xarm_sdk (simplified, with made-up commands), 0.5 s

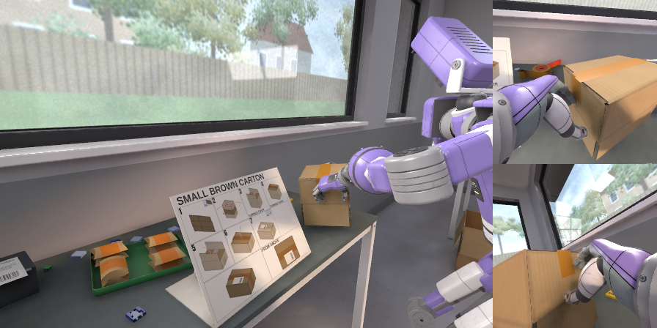R 480 -296 154, 26 91 -31, 82 -4 57, 57, tips 13 11 124, 20 84 125, 4 83 125, -12 84 121. L 446 -16 154, -11 -57 -81, -98 18 0, 57, tips 15 -10 125, 17 -80 125, 4 -84 125, -13 -84 121. Base. Camera 423 967 477, 33 -92 -22, -94 -34 2
right.set_servo_cartesian([480.0, -296.1, 153.8, 118.7, -49.6, 141.5])
right.set_gripper_position(509)
right.move_thumb(12.8, 11.1, 123.8)
right.move_index(20.3, 84.1, 124.9)
right.move_middle(4.4, 83.0, 124.8)
right.move_ring(-12.4, 84.0, 121.4)
left.set_servo_cartesian([445.5, -15.6, 154.1, 179.8, -35.6, -100.4])
left.set_gripper_position(501)
left.move_thumb(15.1, -10.2, 124.6)
left.move_index(17.5, -80.1, 124.6)
left.move_middle(3.8, -83.5, 125.1)
left.move_ring(-12.8, -84.1, 121.5)
base.move(0.0, 0.0, 0.0)

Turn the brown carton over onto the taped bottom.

right.set_servo_cartesian([478.2, -286.5, 168.9, 173.7, -69.4, 93.9])
right.set_gripper_position(519)
right.move_thumb(17.6, 9.3, 124.9)
right.move_index(22.6, 82.0, 125.5)
right.move_middle(4.3, 83.4, 124.6)
right.move_ring(-12.5, 84.7, 121.3)
left.set_servo_cartesian([442.3, -15.8, 172.2, 179.9, -36.0, -101.5])
left.set_gripper_position(530)
left.move_thumb(14.5, -10.4, 124.1)
left.move_index(24.0, -86.9, 125.9)
left.move_middle(3.8, -82.9, 125.1)
left.move_ring(-12.8, -83.9, 121.5)
